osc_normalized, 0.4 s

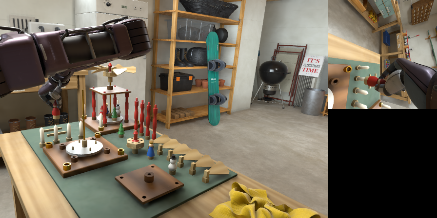R 452 57 182, 50 8 -86, -20 98 -3, 5, tips 13 26 105, 13 50 106, 5 38 55, -8 35 49, -18 34 44. Base. Camera -209 -584 422, 91 32 -26, 34 -94 6

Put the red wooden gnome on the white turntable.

[-0.163, -0.454, -0.193, -0.014, -0.011, 0.395, 1.00, 0.000, 0.000, 0.000, 0.000, 0.000, 0.000, 0.000, 0.000, 0.000, 0.000, 0.000, 0.000, 0.000, 0.000, 0.000, 0.000, 0.000, 0.000]
